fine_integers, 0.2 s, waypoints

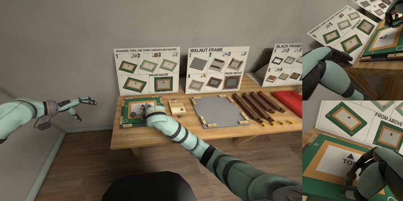R 449 9 50, 12 40 -91, 96 -28 1, 6, tips 15 25 90, 15 51 92, 5 37 55. L 448 276 111, 12 -33 -94, -74 60 -31, 81, tips 13 10 103, 18 -89 104, 3 -90 105. Base. Head -5 42. Camera 134 -6 518, 66 -7 -75, -9 -100 1
44912,940,4997,-22753,-17114,-5022,646,1476,2503,9031,1517,5113,9172,540,3705,5548,44777,27628,11067,12786,-27747,5564,8060,1276,1033,10331,1780,-8908,10424,344,-8959,10523,0,0,0,-872,7316

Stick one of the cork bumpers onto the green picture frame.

44071,5862,4744,-22112,-17704,-4963,0,1481,2908,8914,1588,4687,8980,538,3701,5520,44781,27625,11072,12783,-27745,5572,8060,1268,1025,10334,1784,-8896,10429,340,-8944,10527,-3,-1,0,-866,7311
